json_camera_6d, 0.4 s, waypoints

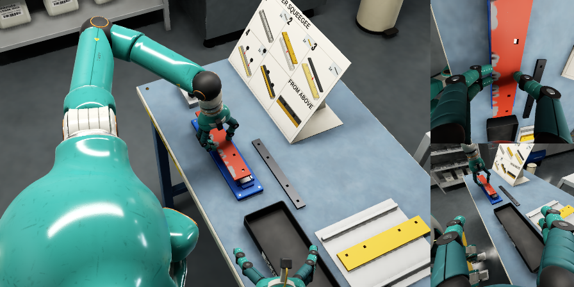R 120 221 954, 4 -40 91, 100 2 -3, 126, tips 0 -75 146, 12 74 147, -12 74 147. L 12 -8 1356, 14 56 82, 90 -42 14, 34, tips 0 28 146, 12 -23 146, -12 -23 146. Base. Camera 1120, 1 -63 -77
{"right": {"position": [0.120, 0.221, 0.954], "rotation": [0.006, -0.915, -0.403, 0.999, 0.020, -0.031], "gripper": 0.126, "thumb": [0.000, -0.075, 0.146], "index": [0.012, 0.074, 0.147], "middle": [-0.012, 0.074, 0.147]}, "left": {"position": [0.012, -0.008, 1.356], "rotation": [-0.421, -0.714, 0.560, 0.896, -0.422, 0.137], "gripper": 0.034, "thumb": [0.000, 0.028, 0.146], "index": [0.012, -0.023, 0.146], "middle": [-0.012, -0.023, 0.146]}, "base": [0.000, 0.000, 0.000]}

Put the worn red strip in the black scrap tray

{"right": {"position": [0.120, 0.221, 0.954], "rotation": [0.006, -0.915, -0.403, 0.999, 0.020, -0.031], "gripper": 0.126, "thumb": [0.000, -0.075, 0.146], "index": [0.012, 0.074, 0.147], "middle": [-0.012, 0.074, 0.147]}, "left": {"position": [0.012, -0.027, 1.332], "rotation": [-0.421, -0.714, 0.560, 0.897, -0.422, 0.136], "gripper": 0.019, "thumb": [0.000, -0.011, 0.126], "index": [0.012, 0.005, 0.135], "middle": [-0.012, 0.004, 0.135]}, "base": [0.000, 0.000, 0.000]}
